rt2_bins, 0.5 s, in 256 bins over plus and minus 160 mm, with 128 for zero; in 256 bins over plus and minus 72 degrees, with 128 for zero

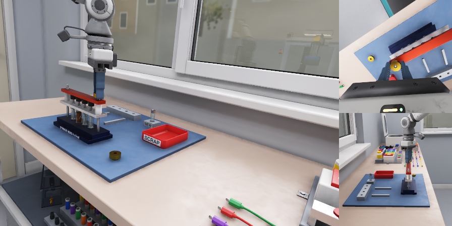R 447 -318 156, 0 0 -100, 43 90 0, 28. Base. Camera 68 -847 284, 78 57 -26, 61 -79 10

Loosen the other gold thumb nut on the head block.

0 128 128 128 127 128 232 254 128 128 128
